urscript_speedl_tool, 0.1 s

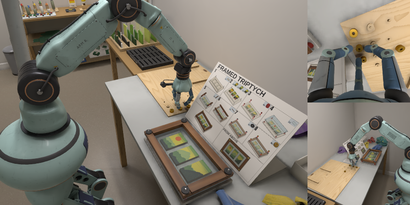R 128 631 855, 0 100 0, 43 0 90, 34, tips 0 -25 147, 21 12 147, -22 12 147. Base. Camera 1478, 0 59 81, 100 1 0

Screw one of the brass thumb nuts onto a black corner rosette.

speedl(in_tool([0.000, 0.000, 0.045, 0.00, 0.00, 0.00]), a=5)
rq_move(194)
set_thumb([0.000, 0.000, 0.000])
set_index([0.000, 0.000, 0.000])
set_middle([0.000, 0.000, 0.000])
set_base([0.000, 0.000, 0.00])
